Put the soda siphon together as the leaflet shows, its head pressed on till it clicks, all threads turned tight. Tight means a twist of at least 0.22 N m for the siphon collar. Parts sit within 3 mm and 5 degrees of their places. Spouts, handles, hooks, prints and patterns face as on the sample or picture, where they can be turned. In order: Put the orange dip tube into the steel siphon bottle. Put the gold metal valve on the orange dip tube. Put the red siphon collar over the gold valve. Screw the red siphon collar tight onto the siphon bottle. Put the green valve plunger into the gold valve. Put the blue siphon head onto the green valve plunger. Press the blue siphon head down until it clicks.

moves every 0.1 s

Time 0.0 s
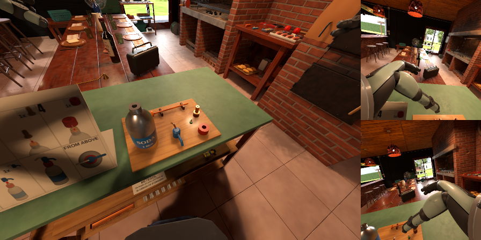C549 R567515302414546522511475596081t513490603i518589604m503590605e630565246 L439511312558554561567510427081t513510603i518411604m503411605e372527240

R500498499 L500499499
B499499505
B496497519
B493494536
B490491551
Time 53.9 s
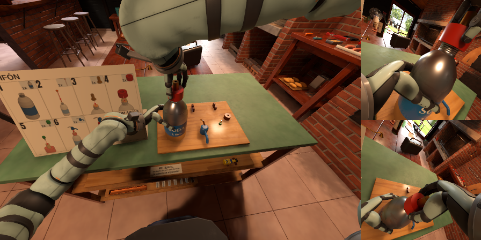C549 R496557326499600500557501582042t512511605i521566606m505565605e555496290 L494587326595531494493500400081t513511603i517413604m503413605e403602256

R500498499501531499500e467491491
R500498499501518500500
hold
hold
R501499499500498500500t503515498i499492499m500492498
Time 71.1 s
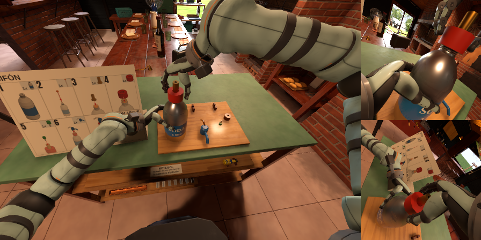C549 R496558326501600500414501551056t512505605i521573605m505574605e587527299 L494587326595531494493500400081t513511603i517413604m504413606e402602256

R500499499499447501500
R499499499500447501500
R499499499500449501500t501501500
R500499498500458500500
R500499498500469500500
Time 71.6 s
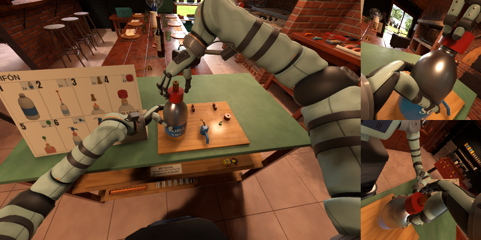C549 R496558326499600499412499453056t513505604i520573605m505574605e575537305 L494587326595531494493500400081t513511603i517413604m503414606e403602256

R500498499501483500500
R500498499501494499500
hold
hold
R500499498t500503500i500497500m501497500 Lt500484503i500522503m500514501
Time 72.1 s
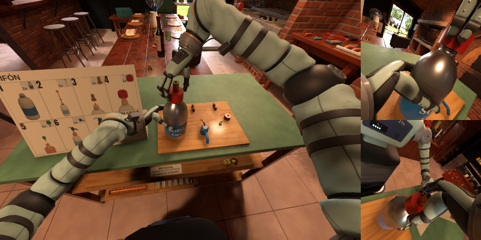C549 R496558326500600500420500439056t513505604i520573605m505574605e571537306 L494587326595531494493500400081t513511603i517413604m503414606e403602256

Rt500509500i500492500m501492500 Lt500476503i500527502m500517500
Rt500512500i500488500m500488500 Lt500474503i500528502
R501499498500502500500t500504500i500499500m500498500
R501499498500510500500t500512499i500495500m500496499 Li499526502
R501499499500521500500t502524495i499490498m500491497
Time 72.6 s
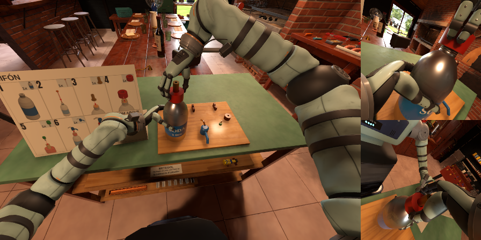C549 R496558325500600500414500449044t512512605i520568606m506568605e573537305 L494587326595531494493500400081t513512603i517414604m503414606e403602256

R500499499500534500500t503530492i499485497m499486496
R500498499500542500500
R500498498500535501500t503531491i498482497m499483496
R500498499500523501500
R500498499500518500500
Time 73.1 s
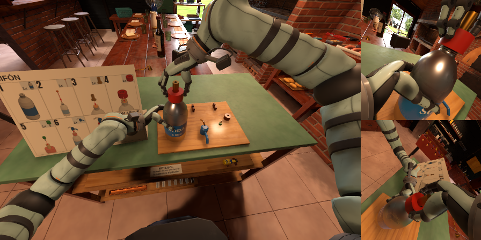C549 R496558325500600500400500505042t513513605i520567605m505567605e584534301 L494587326595531494493500400081t513512603i517414604m503414606e402602256

R500498499501517500500i498483497
R500498499500516501500
R500498499500518500500
R500498499500531500500
R500499499500543500500
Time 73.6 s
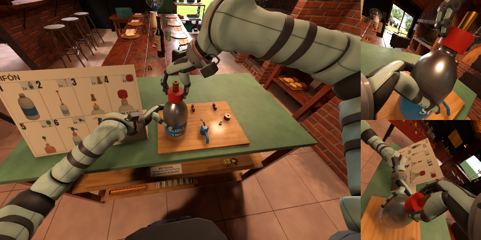C549 R496558325500600500413500549042t513512605i520567605m505567605e587527298 L494587326595531494493500400081t513512603i517414604m503414606e402602256

R500499499500549500500
R500498499500549500500
R500498499500545500500
R500498500501539500500
R500498499501533500500
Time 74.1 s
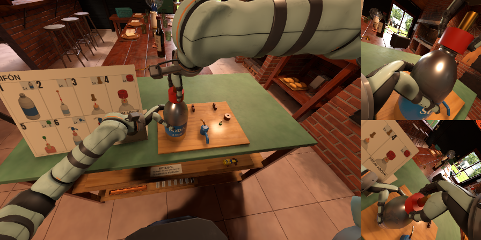C549 R496558325500600500470500596042t513512605i520566605m505566605e578511296 L494587326595531494493500400081t513512603i517414604m503414606e403602256

R500498499500528500500
R500498499500523500500
R500498499500520500500
R501498499501519500500 L500499499500499500500
R501498499501518500500t504533491m500485496
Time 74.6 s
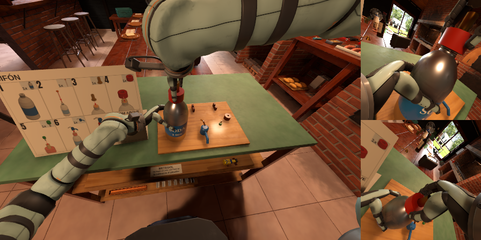C549 R496558325500600500517500598042t512512605i520566605m505566605e566501293 L494587326595531494494500400081t513512603i517414604m503414606e403602256

R500498499500517500500
R500498499500517500500
R501499499501516500500 L500499499500499500500
R501500499501515500500
R501500499500515500500t507533490
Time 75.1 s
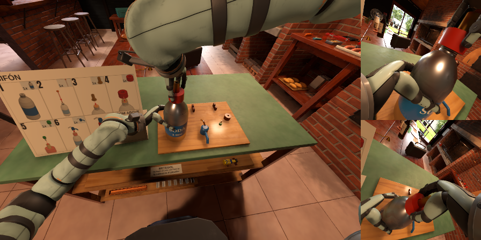C549 R496558326500600500546500589041t509512604i521565605m506567606e557496290 L494587326595531494494500400081t513512603i517414605m503414606e403602256

R501501499500515500500 L500498499500498500500
R501502499500515500500t510533490m499484495
R502502499500513500500
R502502499500508500500t513533490i496485497
hold
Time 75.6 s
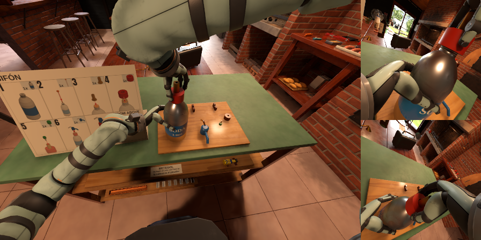C549 R496558326500600501562499578041t507512604i521565605m507567605e550493287 L494587326595530495495500400081t513512603i517414605m503414606e403603256

Rt515533490
hold
R501499499500500500500 L501499499500500500500
Rt516533490
hold
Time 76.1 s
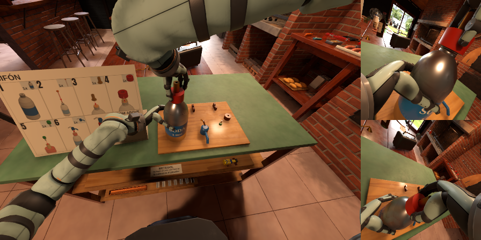C549 R496558326500600501561499579041t508512604i520565605m506567605e551493287 L494587326595530494494500400081t513512603i517414604m503414606e403602256

hold
Rt516534489 Lt500475503m500517500
R501499499500504500500
R501499499500507500500
R501499499500510500500 L501498499500498500500
R501499500500513500500
